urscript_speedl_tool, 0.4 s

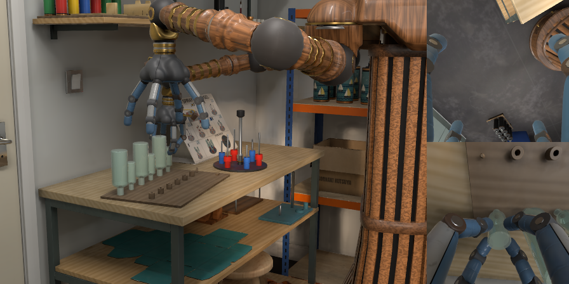R -181 438 2190, -5 100 -2, -91 -5 -40, 31, tips 0 -24 179, 26 0 179, 0 27 179, -25 0 179. L -127 222 1491, 0 100 0, 27 0 96, 195, tips 0 110 179, 110 0 179, 0 -110 179, -110 0 179. Base. Camera 1357, 0 18 98, 100 0 0

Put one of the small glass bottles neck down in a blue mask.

speedl(in_tool([-0.001, 0.000, -0.010, 0.00, 0.00, 0.00]), a=5) # right
rq_move(235) # right
set_thumb([0.000, 0.011, -0.006]) # right
set_index([-0.017, 0.000, -0.008]) # right
set_middle([0.000, -0.015, -0.008]) # right
set_ring([0.016, 0.000, -0.007]) # right
speedl(in_tool([0.000, 0.000, 0.000, 0.00, 0.00, 0.00]), a=5) # left
rq_move(0) # left
set_thumb([0.000, 0.000, 0.000]) # left
set_index([0.000, 0.000, 0.000]) # left
set_middle([0.000, 0.000, 0.000]) # left
set_ring([0.000, 0.000, 0.000]) # left
set_base([0.000, 0.000, 0.000])
